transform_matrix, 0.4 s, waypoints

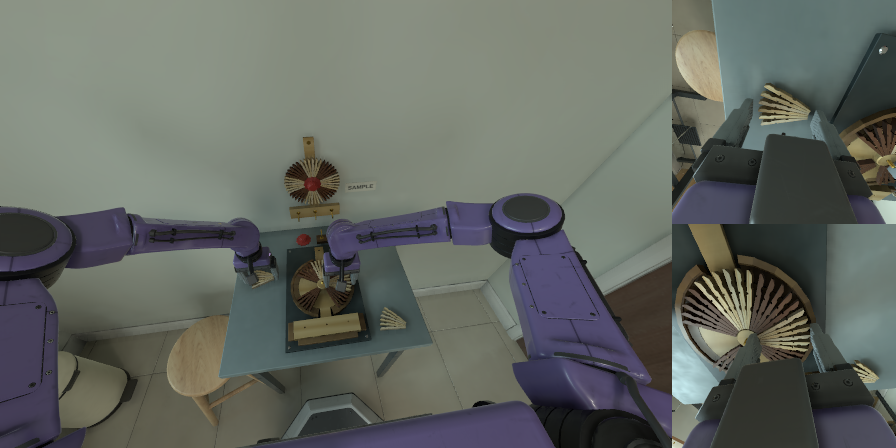R 468 -67 838, 1 3 -100, 1 -100 -3, 72. L 522 179 822, 0 0 -100, 1 -100 0, 84. Base. Camera 129 -10 1461, 67 -9 -73, -13 -99 0
right matrix: 1.000 0.009 0.005 0.468 0.009 -0.999 0.034 -0.067 0.006 -0.034 -0.999 0.838; gripper: 0.072
left matrix: 1.000 0.008 0.001 0.522 0.008 -1.000 0.002 0.179 0.001 -0.002 -1.000 0.822; gripper: 0.084
base: 0.000 0.000 0.000

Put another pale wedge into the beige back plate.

right matrix: 1.000 0.010 0.006 0.468 0.009 -0.999 0.034 -0.067 0.006 -0.034 -0.999 0.836; gripper: 0.087
left matrix: 1.000 0.008 0.002 0.522 0.008 -1.000 0.002 0.179 0.002 -0.002 -1.000 0.820; gripper: 0.062
